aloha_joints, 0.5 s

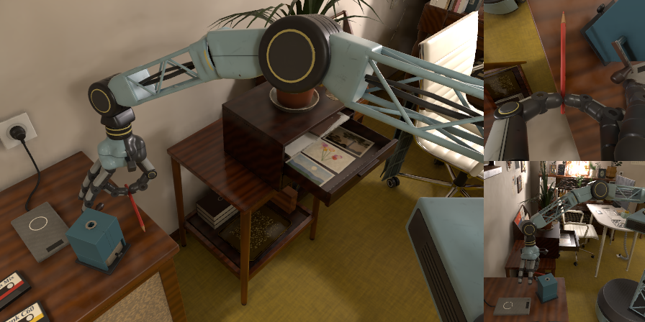R joints -55 79 19 43 -9 63 -53, 447 815 811, -19 4 -98, -43 89 12, 1, tips 0 -15 157, 30 109 168, 0 9 160, -30 110 168. Torso joints 578. Camera -229 511 1571, 72 0 -69, 1 -100 0
[-0.956, 1.377, 0.326, 0.746, -0.149, 1.098, -0.924, 0.00, 0.000, -0.015, 0.157, 0.030, 0.109, 0.168, 0.000, 0.009, 0.160, -0.030, 0.110, 0.168, 0.578]

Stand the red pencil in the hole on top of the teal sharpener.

[-0.954, 1.080, 0.289, 1.201, -0.235, 0.680, -0.908, 0.00, 0.000, -0.013, 0.156, 0.030, 0.109, 0.169, 0.000, 0.007, 0.159, -0.030, 0.109, 0.169, 0.578]
